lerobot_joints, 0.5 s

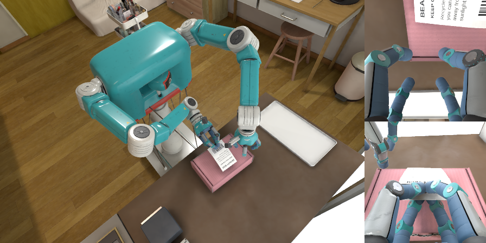R joints 92 12 -95 104 20 -106 -106, 489 20 895, 93 -8 -35, -30 -69 -66, 1, tips 0 -8 121, 8 0 123, 0 7 123, -6 0 123. L joints 109 30 -108 65 120 -70 87, 572 103 903, 4 0 -100, -76 -64 -4, 49, tips 0 32 123, 31 0 123, 0 -31 123, -31 0 123. Torso joints 368. Base. Camera 810 -261 1739, -51 25 -82, 61 78 -14
{"right_j1.pos": 91.7, "right_j2.pos": 12.4, "right_j3.pos": -95.3, "right_j4.pos": 104.4, "right_j5.pos": 20.5, "right_j6.pos": -105.8, "right_j7.pos": -105.8, "right_grip.pos": 1, "right_thumb_x.pos": 0.0, "right_thumb_y.pos": -7.8, "right_thumb_z.pos": 120.8, "right_index_x.pos": 7.9, "right_index_y.pos": 0.0, "right_index_z.pos": 122.8, "right_middle_x.pos": 0.0, "right_middle_y.pos": 6.6, "right_middle_z.pos": 122.9, "right_ring_x.pos": -5.8, "right_ring_y.pos": 0.0, "right_ring_z.pos": 123.2, "left_j1.pos": 109.3, "left_j2.pos": 30.0, "left_j3.pos": -108.1, "left_j4.pos": 64.6, "left_j5.pos": 120.1, "left_j6.pos": -70.0, "left_j7.pos": 87.4, "left_grip.pos": 39, "left_thumb_x.pos": 0.0, "left_thumb_y.pos": 31.7, "left_thumb_z.pos": 123.4, "left_index_x.pos": 30.8, "left_index_y.pos": 0.0, "left_index_z.pos": 123.2, "left_middle_x.pos": 0.0, "left_middle_y.pos": -30.9, "left_middle_z.pos": 123.0, "left_ring_x.pos": -30.8, "left_ring_y.pos": 0.0, "left_ring_z.pos": 123.1, "t1.pos": 367.5, "forward.pos": 0.0, "left.pos": 0.0, "turn_left.pos": 0.0}

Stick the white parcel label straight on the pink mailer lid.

{"right_j1.pos": 90.4, "right_j2.pos": 10.9, "right_j3.pos": -96.6, "right_j4.pos": 104.1, "right_j5.pos": 19.5, "right_j6.pos": -106.8, "right_j7.pos": -104.5, "right_grip.pos": 0, "right_thumb_x.pos": -1.0, "right_thumb_y.pos": -3.1, "right_thumb_z.pos": 118.3, "right_index_x.pos": -0.1, "right_index_y.pos": -4.0, "right_index_z.pos": 117.9, "right_middle_x.pos": 0.0, "right_middle_y.pos": -4.7, "right_middle_z.pos": 116.6, "right_ring_x.pos": 6.4, "right_ring_y.pos": 0.0, "right_ring_z.pos": 116.0, "left_j1.pos": 108.8, "left_j2.pos": 21.7, "left_j3.pos": -106.5, "left_j4.pos": 60.6, "left_j5.pos": 119.2, "left_j6.pos": -69.8, "left_j7.pos": 93.5, "left_grip.pos": 39, "left_thumb_x.pos": 0.0, "left_thumb_y.pos": 31.8, "left_thumb_z.pos": 123.5, "left_index_x.pos": 31.2, "left_index_y.pos": 0.0, "left_index_z.pos": 123.3, "left_middle_x.pos": 0.0, "left_middle_y.pos": -31.2, "left_middle_z.pos": 123.0, "left_ring_x.pos": -31.1, "left_ring_y.pos": 0.0, "left_ring_z.pos": 123.2, "t1.pos": 367.5, "forward.pos": 0.0, "left.pos": 0.0, "turn_left.pos": 0.0}
